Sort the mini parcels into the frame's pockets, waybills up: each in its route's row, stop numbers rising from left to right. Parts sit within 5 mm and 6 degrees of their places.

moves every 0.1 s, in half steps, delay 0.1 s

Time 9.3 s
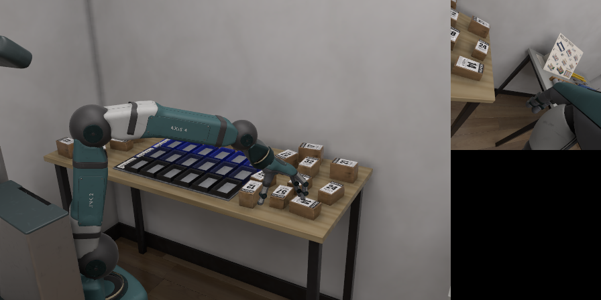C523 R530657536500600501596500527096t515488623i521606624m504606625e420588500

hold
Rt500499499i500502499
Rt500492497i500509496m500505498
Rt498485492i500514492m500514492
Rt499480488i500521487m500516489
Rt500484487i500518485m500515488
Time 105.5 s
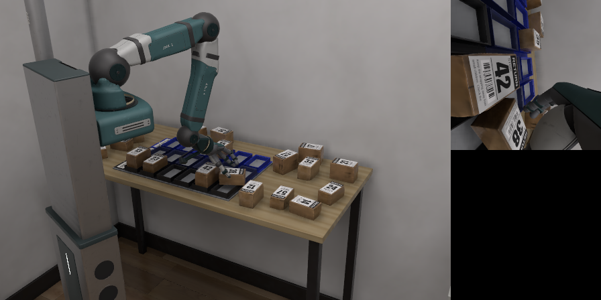C523 R496688644560579487525497597079t515501625i521595627m504594625e479559636

R499510502i500504498
R500512500i500504498
R500512500i500504498
R500510500t500503500i500507498m500499500
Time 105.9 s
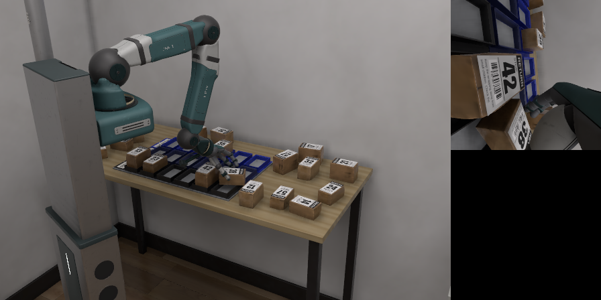C523 R496690644560579487525497597081t515499625i521595627m504595625e479561637

R499510502t500510501i500503499m500497500
R499510502t501516501i500497501m500494500
R500512500t500496500i500504499m500501500
R500510500t500491499i500505498
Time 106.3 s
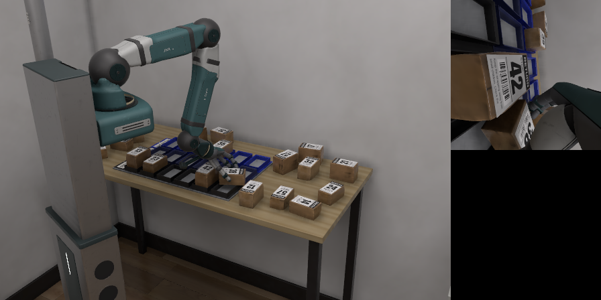C523 R496692645560579487525497597069t516509626i521595627m504591625e479564637

R500510500498498499500
R499510502i500499499
R499506502500500500500i500497500
R500502500t500501500i500501500
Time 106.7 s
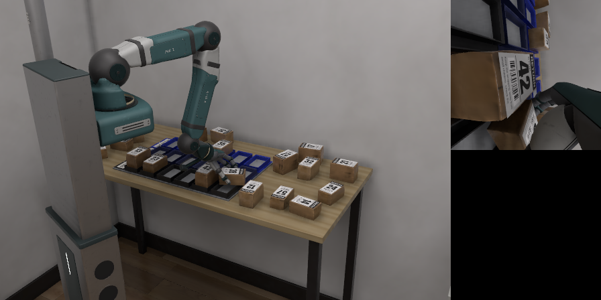C523 R496694645560579487524498597082t515499624i521597626m504595625e479566637

Rt500499500i500498500
hold
Rt500505500i500497500m500495500
Rt500505500i500497500
Rt500505500i500497500m500495500
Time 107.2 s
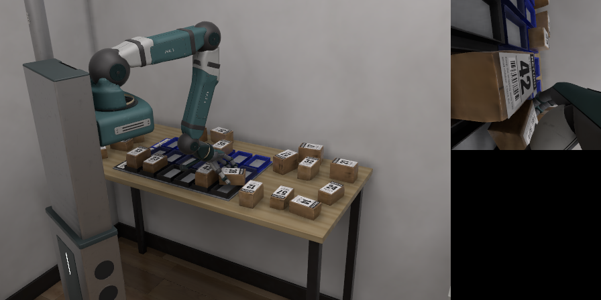C523 R496694645560579487525497597075t515502624i521594626m504591625e479566637

Rt500505500i500497500m500495500
Ri500497500m500495500
Rt500504500i500497500m500495500
Rt500504500i500497500m500495500
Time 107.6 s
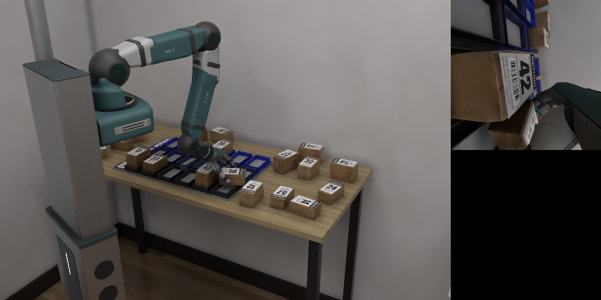C523 R496694645560579487525497597065t515507624i521590626m504585625e479566637

Rt500504500i500497500m500495500
Rt500504500i500497500m500495500
Rt500504500i500497500m500499500
Rt500504500i500497500m500501500
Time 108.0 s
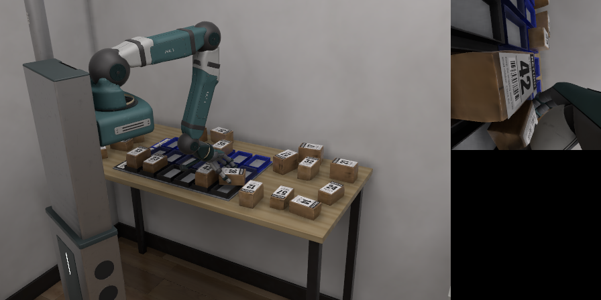C523 R496694645560579487525497597057t515511624i521586626m504581625e479566637

Rt500499500i501496500
hold
Ri500496500
Ri500495500
hold
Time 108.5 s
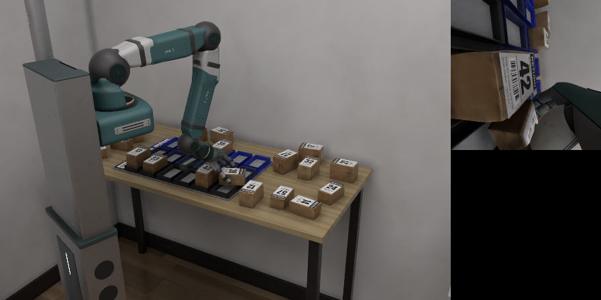C523 R496694645560579487525497597056t515510624i521581626m504582625e479566637

Ri500495500
Ri500499500
Rt500507500i500496500m500498500
Rt500513499i500493499m500496499
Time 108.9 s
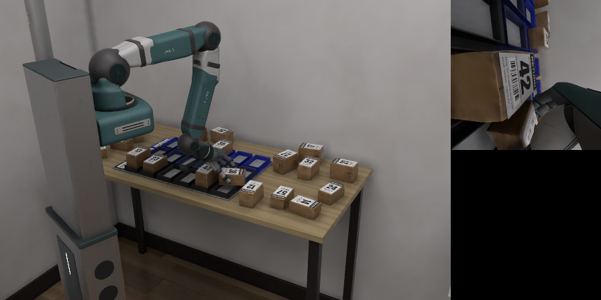C523 R496694645560579487525497597052t515512625i521578626m504580625e479566637

Rt501517498i499490498m500495499
hold
Rt501517498i499488498m500494499
Rt501516498i500487498
hold
Rt501519497i500486497m500493499
Rt501525496i499482497m500491499
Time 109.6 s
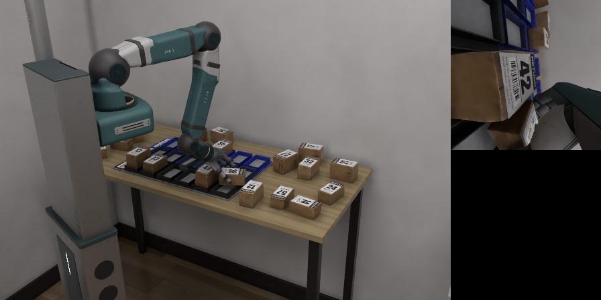C523 R496694645560579487525497597050t515513624i521577625m504579625e479566637

R500498500t501526495
R500484500m500492498
R500468500t502526495i500482496
R500460500
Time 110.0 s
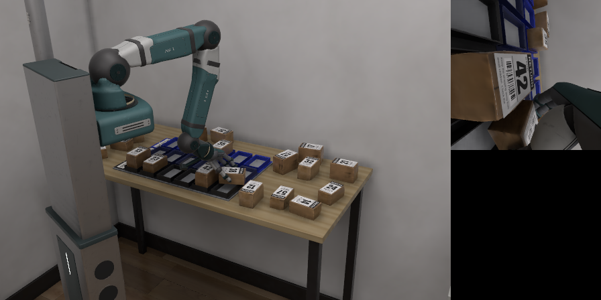C523 R496691645560579487525497597050t515513624i521577626m504579625e479562637

R501462498
R513462501500502500500
R531464501499504502500
R566476505499510502500
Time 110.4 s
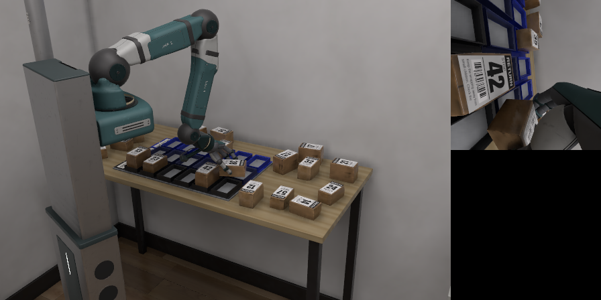C523 R499683645559579486526498597050t515513624i522577626m504579625e478553635

R596492505499512502500
R613508506497514501500
R613522506497512501500
R598544504499510502500
